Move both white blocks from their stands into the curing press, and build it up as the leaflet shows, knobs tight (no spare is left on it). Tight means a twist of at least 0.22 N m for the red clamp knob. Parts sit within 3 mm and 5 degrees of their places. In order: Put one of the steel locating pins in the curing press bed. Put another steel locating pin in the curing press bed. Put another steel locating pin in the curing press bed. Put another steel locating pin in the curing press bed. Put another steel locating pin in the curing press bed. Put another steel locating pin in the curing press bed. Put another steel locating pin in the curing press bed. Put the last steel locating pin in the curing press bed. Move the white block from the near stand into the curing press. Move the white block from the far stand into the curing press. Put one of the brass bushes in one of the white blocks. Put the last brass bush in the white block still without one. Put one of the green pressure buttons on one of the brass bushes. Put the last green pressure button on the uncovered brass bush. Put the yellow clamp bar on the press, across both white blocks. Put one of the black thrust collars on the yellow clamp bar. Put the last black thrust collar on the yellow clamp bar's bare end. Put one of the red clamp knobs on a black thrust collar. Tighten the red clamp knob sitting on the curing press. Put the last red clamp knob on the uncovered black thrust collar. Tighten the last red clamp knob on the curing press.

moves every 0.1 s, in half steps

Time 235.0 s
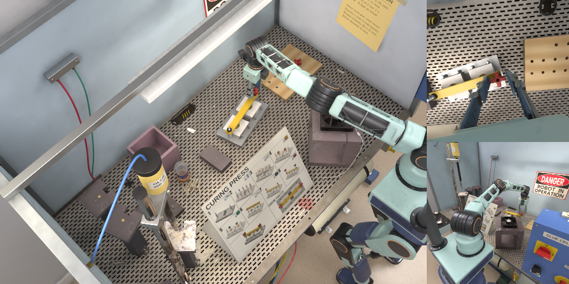C559 R500908558494600507557498582046e552820482

R500500500
R500498500500484500500
R500500500503458497500
R500500500504430496500
R500500500506408494500
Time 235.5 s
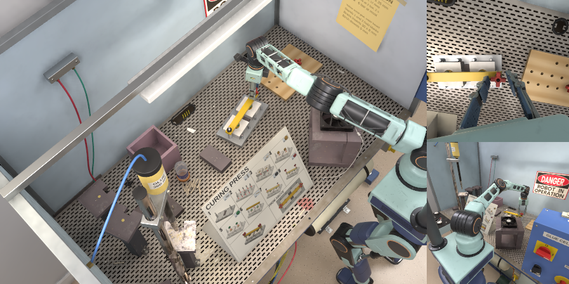C559 R500908557494600507530495595046e553819482

R500498503507396493500
R500500500507390493500e504494504
R499500499507390493500
R500500500507390493500
R500498500507392493500
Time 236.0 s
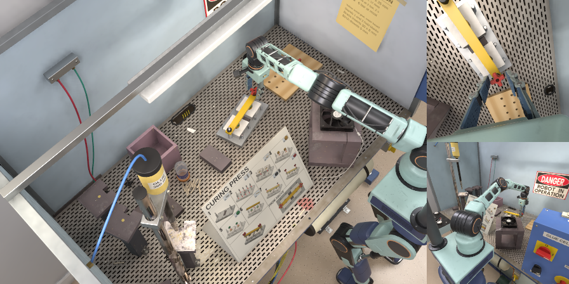C559 R500908558494600507427491568046e555817484

R500500500507392493500
R500500500507390493500
R500500500507392493500
R501500501507392493500e506496509
R500498500507392493500
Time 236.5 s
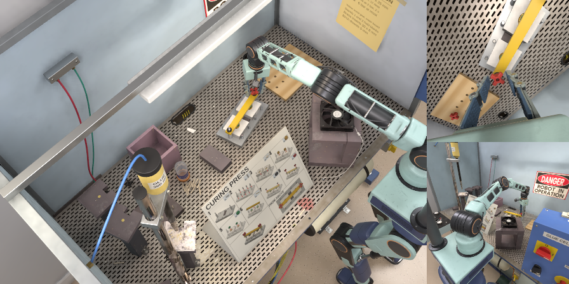C559 R500908558494600507404496471046e557814486

R500498500507390493500
R500498500507392493500
R500500500506392492500
R499500499506392492500
R501500501507392493500
